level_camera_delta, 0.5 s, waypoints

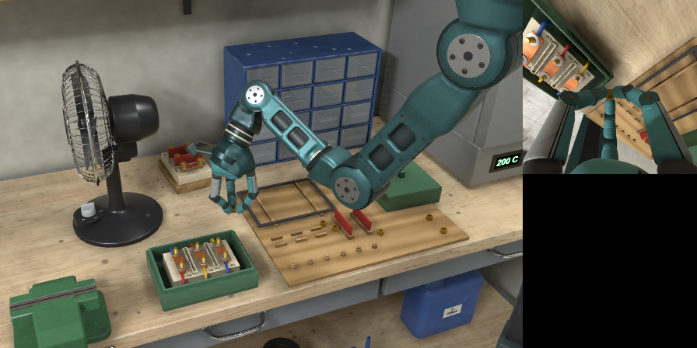R -47 717 1024, 0 100 0, 76 -1 65, 10, tips 0 -13 152, 11 7 152, -12 7 152. Base. Camera 833, 1 53 85, 100 -2 0

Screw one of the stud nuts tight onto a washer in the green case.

R422501435499429500490t500506497i493496496m507496496 B500500500
